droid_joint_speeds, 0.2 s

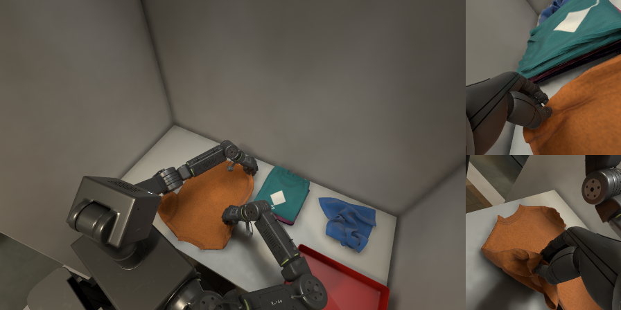R joints 58 36 -77 109 92 -63 -48, 378 -9 90, -2 4 -100, -36 93 5, 1, tips 13 36 103, 17 49 106, 4 49 105, -11 43 102, -23 44 92. L joints 47 13 -32 58 54 -63 -37, 651 102 48, 3 -3 -100, -63 78 -4, 0, tips 15 -38 102, 18 -49 105, 3 -48 104, -10 -44 102, -23 -46 92. Torso joints 741. Base. Camera 79 -299 1069, 46 42 -78, 66 -75 -1

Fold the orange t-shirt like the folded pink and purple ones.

[0.02, -0.03, 0.00, 0.06, -0.06, 0.02, 0.15, 1.00, 0.000, 0.000, 0.000, 0.000, 0.000, 0.000, 0.000, 0.000, 0.000, 0.000, 0.000, 0.000, 0.000, 0.000, 0.000, 0.00, 0.02, 0.01, 0.03, 0.00, -0.02, 0.01, 1.00, 0.000, 0.000, 0.000, 0.000, 0.000, 0.000, 0.000, 0.000, 0.000, 0.000, 0.000, 0.000, 0.000, 0.000, 0.000, 0.000, 0.000, 0.000, 0.00]
